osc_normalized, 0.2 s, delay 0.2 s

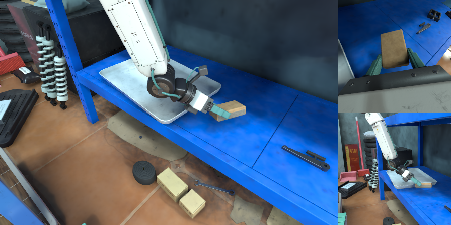R 874 -493 68, 57 -62 -54, -52 -78 34, 66. Camera 373 -701 514, 57 49 -66, 64 -76 0

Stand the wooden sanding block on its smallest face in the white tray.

[-0.015, 0.133, 0.074, -0.292, 0.189, 0.302, -0.01]
